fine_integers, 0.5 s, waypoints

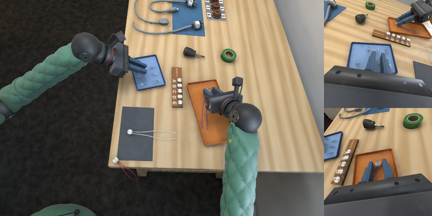R 964 47 24, 34 72 -61, 90 -43 0, 26. L 819 268 43, 68 -51 -53, -60 -80 0, 14. Camera 546 -77 643, 33 27 -90, 75 -65 9
96399,4668,2360,-20748,-13109,-10246,2563,81860,26839,4282,23831,-7917,13194,1441

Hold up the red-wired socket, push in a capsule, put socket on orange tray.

92997,2257,6497,-20329,-13489,-10074,2563,81836,26829,4314,23837,-7912,13197,1441
